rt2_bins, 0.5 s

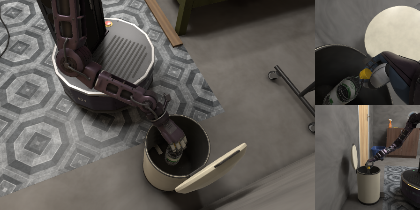R 505 -356 362, 29 -9 -95, 88 -38 30, 24, tips 12 21 105, 18 57 105, 3 58 105, -10 52 103, -23 54 92. Camera 481 -662 1137, -11 47 -87, 93 37 8

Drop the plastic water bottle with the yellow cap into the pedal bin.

0 128 130 88 127 129 121 226 128 128 128 128 128 128 128 128 128 128 128 128 128 128 128
